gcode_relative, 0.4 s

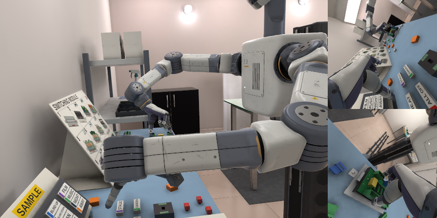R 463 -164 56, -2 31 -95, -100 0 2, 56, tips 16 -3 125, 15 90 128, 6 45 62, -10 43 56, -22 41 51. L 629 299 77, 38 -42 -82, 18 91 -38, 68, tips 15 10 124, 15 -103 125, 6 -44 74, -10 -40 66, -22 -39 59. Base. Camera 560 860 351, -11 -98 -18, -99 12 -6

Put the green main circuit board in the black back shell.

T1 G91 G1 X0.0 Y-0.4 Z-15.5 A0.0 B0.0 C0.0 S40.5
T1 M100 (thumb) -0.2 8.0 -3.0
T1 M100 (index) 0.0 -8.0 -2.1
T2 G91 G1 X0.0 Y0.0 Z0.0 A0.0 B0.0 C0.0 S67.7
